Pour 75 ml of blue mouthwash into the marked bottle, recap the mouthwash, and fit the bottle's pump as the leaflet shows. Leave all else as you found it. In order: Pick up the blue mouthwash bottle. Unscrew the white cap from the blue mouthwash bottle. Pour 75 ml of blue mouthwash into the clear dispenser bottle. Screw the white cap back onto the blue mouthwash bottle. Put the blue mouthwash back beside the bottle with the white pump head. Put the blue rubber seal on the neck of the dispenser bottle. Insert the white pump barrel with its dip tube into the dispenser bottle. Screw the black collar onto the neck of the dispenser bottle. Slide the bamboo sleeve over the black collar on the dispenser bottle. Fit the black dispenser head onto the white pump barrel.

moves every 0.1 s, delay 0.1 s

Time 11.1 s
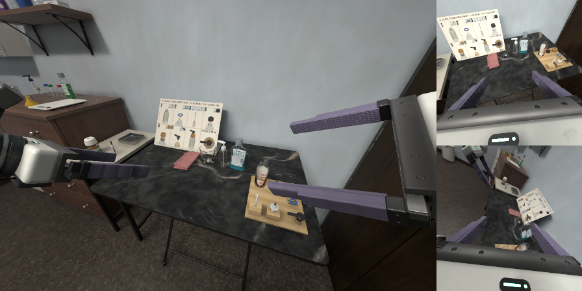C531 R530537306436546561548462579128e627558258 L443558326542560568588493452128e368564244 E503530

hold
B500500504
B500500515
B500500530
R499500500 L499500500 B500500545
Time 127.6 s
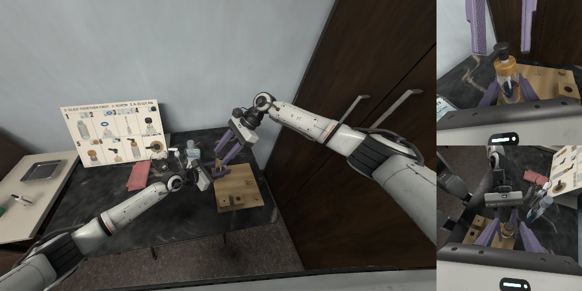C548 R502621342445581480465500594060e587563299 L510646348573544552558500419047e412600257 E496548

L500500500500500500537
hold
hold
hold
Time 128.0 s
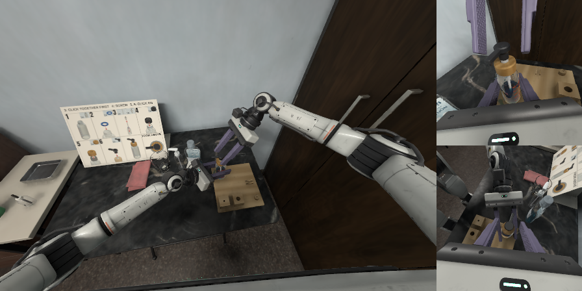C548 R502621342445581480465500594060e587563298 L510646348573544552558500419047e412600257 E496548

hold
hold
hold
hold
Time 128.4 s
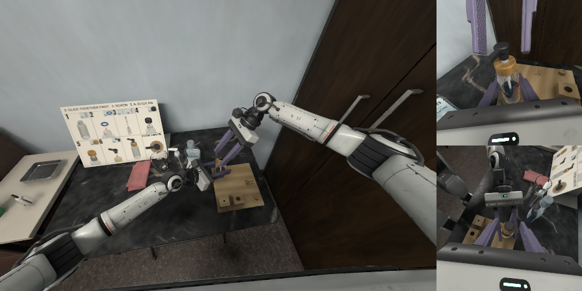C548 R502621342445581480465500594060e587563298 L510646348573544552558500419047e412600257 E496548

hold
hold
R501499500
R505491502
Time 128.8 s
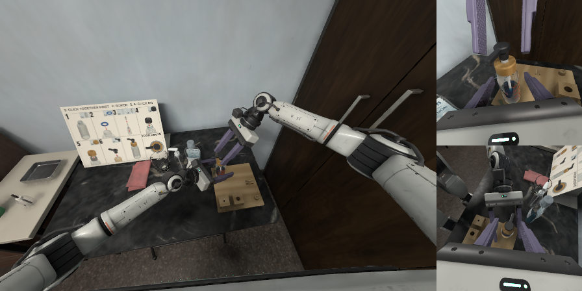C548 R502621342445581480465500594060e587563298 L510646348573544552558500419084e412600257 E496548

R509481504
R513473505
R516468506 L499499499
R517466506 L492495495
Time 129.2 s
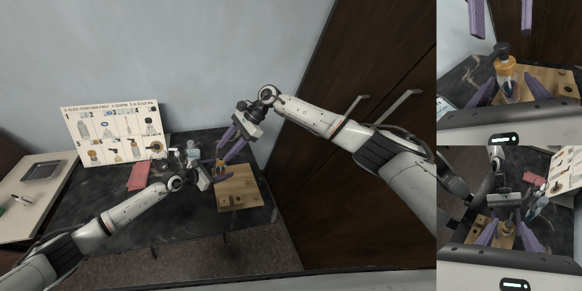C548 R505613344445581480466500594060e590560299 L510646348573544552558500419084e412600257 E496548

R516467505 L484489489
R514471505 L478484484
R512478504 L475482481
R507488502 L473481480
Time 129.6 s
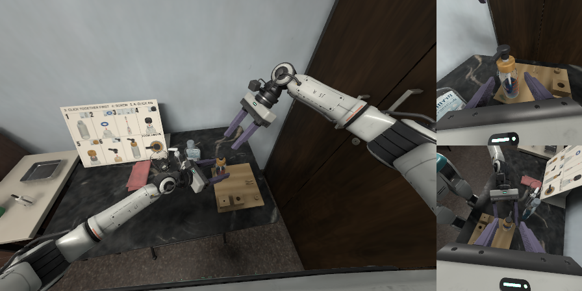C548 R512599346445581480466500594060e593553299 L504641343573544552558500419084e406599252 E496548

R502496501 L474480481
L477483483
L482487487500500499500
L491492493
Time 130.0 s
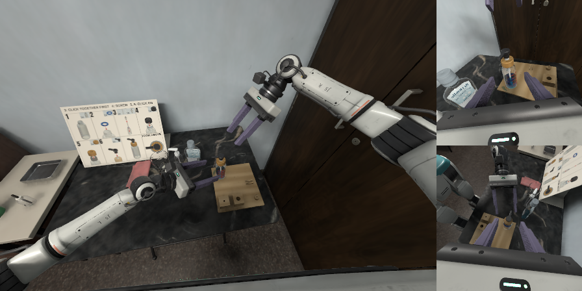C548 R514596347445581480465500594060e594552299 L492633335573544552558500419084e394594244 E496548

hold
L500500500
hold
hold
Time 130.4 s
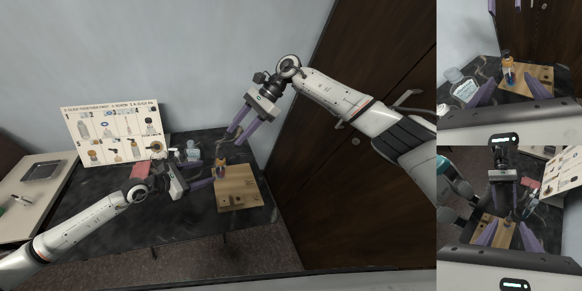C548 R514596347445581480465500594060e593552299 L490631333573543552558500419084e391592242 E496548

hold
hold
hold
hold
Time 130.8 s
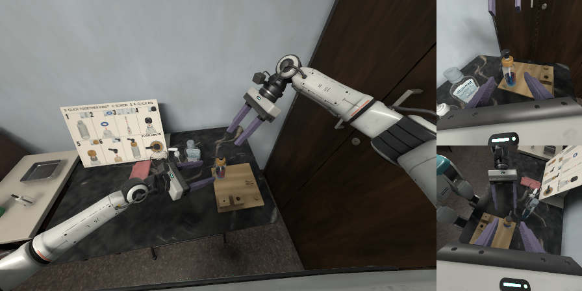C548 R514596347445581480465500594060e593552299 L490631333573543552558500419084e391592242 E496548

hold
hold
hold
hold
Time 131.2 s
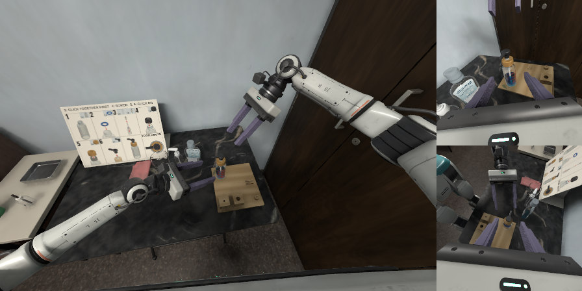C548 R514596347445581480465500594060e593552299 L490631333573543552558500419084e391592242 E496548

hold
hold
hold
hold
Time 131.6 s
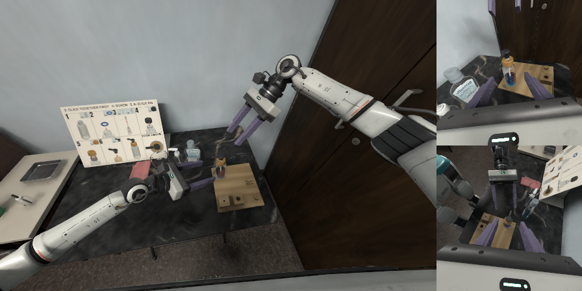C548 R514596347445581480465500594060e593552299 L490631333573543552558500419084e391592242 E496548

done
